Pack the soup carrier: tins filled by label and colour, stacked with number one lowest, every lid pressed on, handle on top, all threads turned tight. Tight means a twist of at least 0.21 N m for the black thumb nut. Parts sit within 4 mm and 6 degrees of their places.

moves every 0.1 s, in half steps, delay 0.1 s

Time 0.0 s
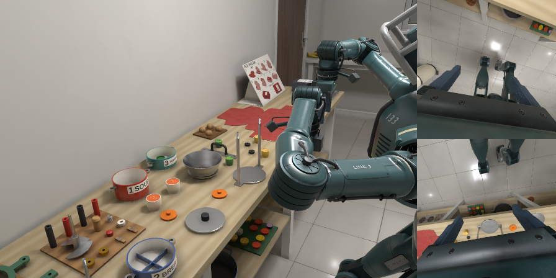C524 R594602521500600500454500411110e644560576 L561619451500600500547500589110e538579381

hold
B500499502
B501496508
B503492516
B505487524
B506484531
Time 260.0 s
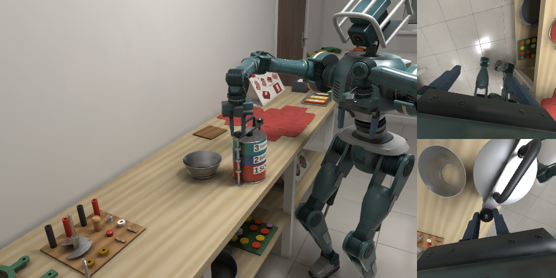C524 R523625545500600500600500508029e551574615 L623619522500600500445500583110e674579469

R501500498500406500508
R501500498500386500500
R500502500500386500500e500500500
R499500502500386500500
R500500500500386500500
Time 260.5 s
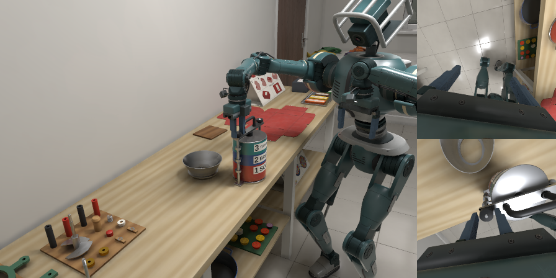C524 R523625545500600500550500587037e551575615 L623619522500600500445500583110e674579469

R500500500500386500500
R498500499500386500500
R498500499500386500500
R500500500500388500500
R502500501501386498500
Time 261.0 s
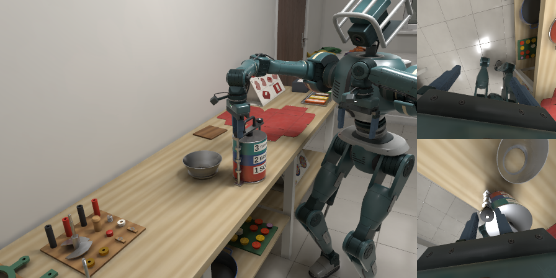C524 R523625545500600500450500586037e550577615 L623619522500600500445500583110e674579469

R499500502501386498500
R500500500500386500500
R500500500500386500500
R500500500500386500500
R500500500501386498500
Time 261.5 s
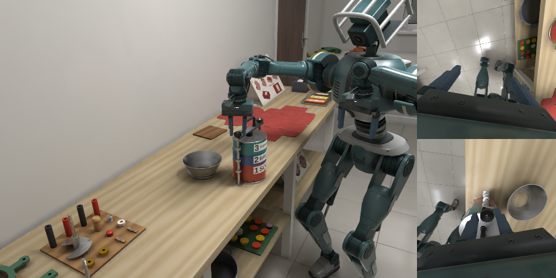C524 R523625545499600500400499509037e550578615 L623619522500600500445500583110e674579469

R500500500501388498500
R500500500500386500500
R500500500500386500500
R500500500501386498500
R501500498501388498500
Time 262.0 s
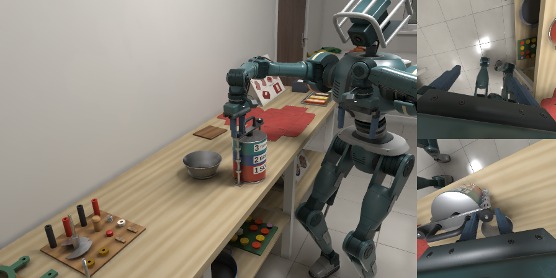C524 R523625545500600500452500412037e550580615 L623619522500600500445500583110e674579469

R500500500500386500500
R500500500500384500500
R500500500501390498500
R500500500501410498500
R500502500500440500484
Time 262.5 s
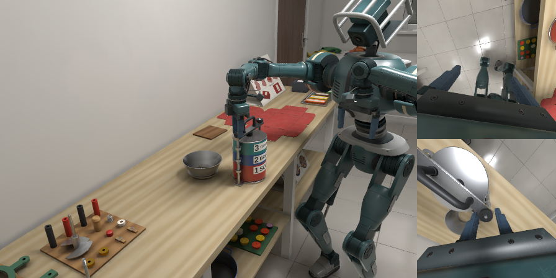C524 R523625545500600500546500411037e549581615 L623619522500600500445500583110e674579469

R500500500500488500500
R500500500500536500500
R501500498500574500500e503488500
R501500498500598500500
R501500498499608502500
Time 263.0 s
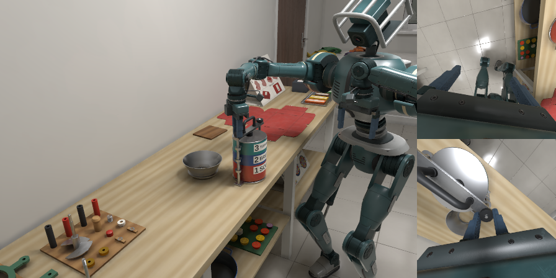C524 R523626545500600500521500402027e550580615 L623619522500600500445500583110e674579469

R501500498499610502500
R501500498499610502500
R501500498499610502500
R501500498499610502500
R501500498499610502500
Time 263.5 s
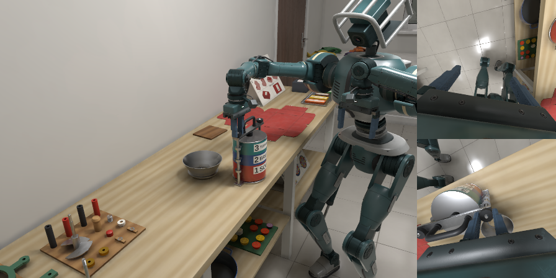C524 R523626545500600500421500439027e550579615 L623619522500600500445500583110e674579469

R501500498499610502500
R501500498499610502500
R501500498499610502500
R501498498499606502500
R500498497499586502500
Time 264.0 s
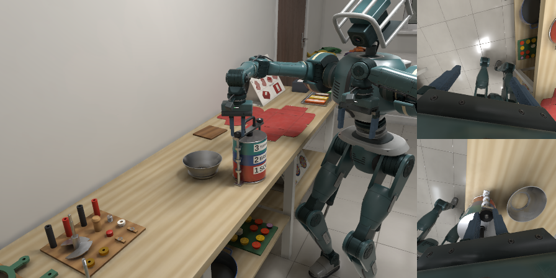C524 R523626545501600500403500525027e550578615 L623619522500600500445500583110e674579469

R500498497500564503500
R500498497500554503500
R500498497499552502500
R501498498499552502500
R501498498499552502500
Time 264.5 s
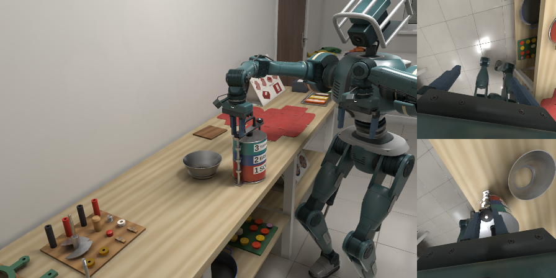C524 R523626545500600500436500577027e550578615 L623619522500600500445500583110e674579469

R500498497500552500500
R500498497500552500500
R500500500500494500500
hold
hold
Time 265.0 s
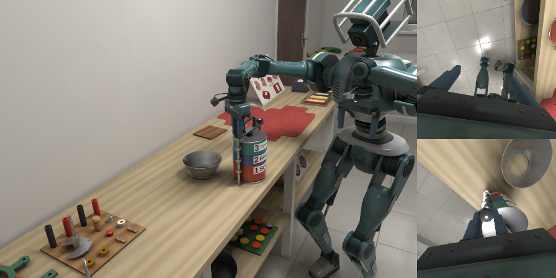C524 R523626545500600500451500587027e550578615 L623619522500600500445500583110e674579469

hold
hold
R500500500500496500511
hold
hold
hold
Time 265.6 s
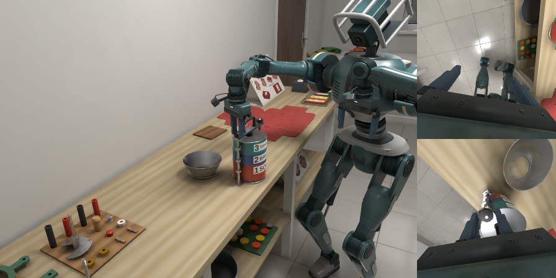C524 R523626545500600500449500586038e550578615 L623619522500600500445500583110e674579469

R500498500
R500478500500496500500
R500454500500490500500
R502426501500484500500
R505406506500478500522
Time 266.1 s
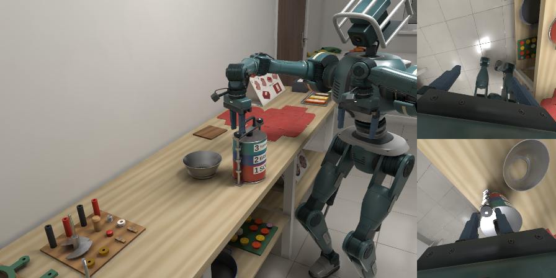C524 R523619545500600500445500583038e551576615 L623619522500600500445500583110e674579469

R528416527500472500500
R553440550500470500500
R568468567500472500500
R573486574500474500500
R562496561501480498500
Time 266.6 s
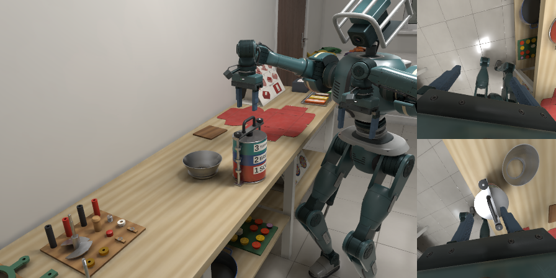C524 R535602557499600500425500567060e550567625 L623619522500600500445500583110e674579469

R545498544501486498500
R525502523
R509502509501498498500
hold
hold
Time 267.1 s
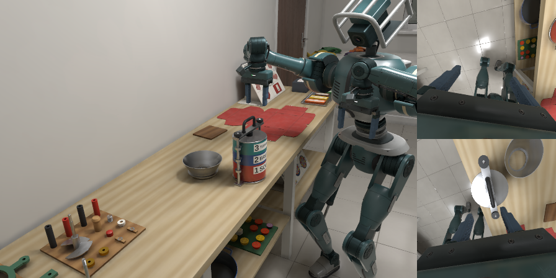C524 R543602565500600500420500560060e549568637 L623619522500600500445500583110e674579469

hold
hold
hold
hold
hold
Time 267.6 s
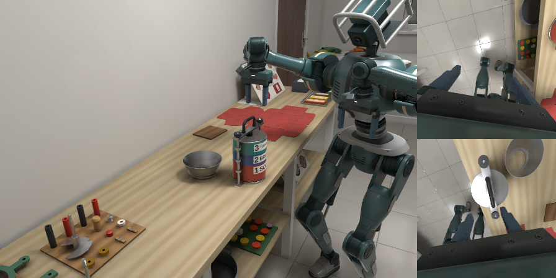C524 R543602565500600500420500560060e549568637 L623619522500600500445500583110e674579469

hold
hold
hold
hold
hold
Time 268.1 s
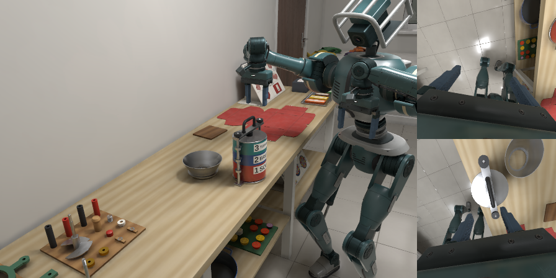C524 R543602565500600500420500560060e549568637 L623619522500600500445500583110e674579469

done
